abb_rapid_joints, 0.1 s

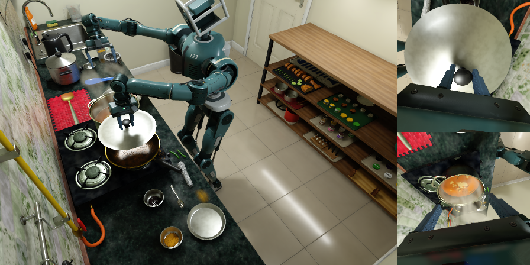R joints 100 38 -69 71 -68 98 134, 537 -166 1252, 2 50 -87, -100 3 -1, 109. L joints 113 36 -102 69 -78 95 122, 574 261 1181, 9 5 -99, 100 1 9, 39. Torso joints 466. Base. Camera 705 1129 1992, -34 -60 -72, -87 49 0
T_ROB_R: MoveAbsJ [99.6,37.5,-68.6,70.9,-67.9,98.3,133.6], vmax, fine, tool0;
T_ROB_R: g_MoveTo 109.2;
T_ROB_L: MoveAbsJ [112.8,35.5,-101.9,68.6,-78.5,95.3,122.2], vmax, fine, tool0;
T_ROB_L: g_MoveTo 38.6;
Set_torso [466.3];
Set_base [0.0,0.0,0.0];

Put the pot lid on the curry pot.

T_ROB_R: MoveAbsJ [101.0,37.6,-67.5,64.9,-66.8,99.3,133.3], vmax, fine, tool0;
T_ROB_R: g_MoveTo 110.0;
T_ROB_L: MoveAbsJ [112.9,35.5,-101.9,68.7,-78.4,95.4,122.2], vmax, fine, tool0;
T_ROB_L: g_MoveTo 0.0;
Set_base [0.0,-0.2,0.0];
